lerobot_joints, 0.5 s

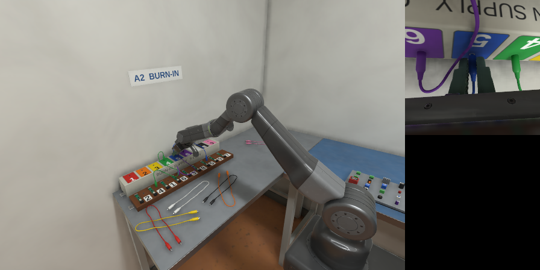R joints -11 57 55 8 22 -11, 860 102 898, 69 19 -70, -28 96 -2, 11. Torso joints 390. Base. Camera 4 563 1406, 72 -57 -39, -64 -76 -7
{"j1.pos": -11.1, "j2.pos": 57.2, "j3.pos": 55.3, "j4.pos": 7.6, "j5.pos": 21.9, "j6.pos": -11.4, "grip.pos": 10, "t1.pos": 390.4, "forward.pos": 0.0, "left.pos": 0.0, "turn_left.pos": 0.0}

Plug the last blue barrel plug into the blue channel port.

{"j1.pos": -11.1, "j2.pos": 57.6, "j3.pos": 55.0, "j4.pos": 7.1, "j5.pos": 23.0, "j6.pos": -10.8, "grip.pos": 0, "t1.pos": 389.5, "forward.pos": 0.1, "left.pos": 0.0, "turn_left.pos": 0.0}
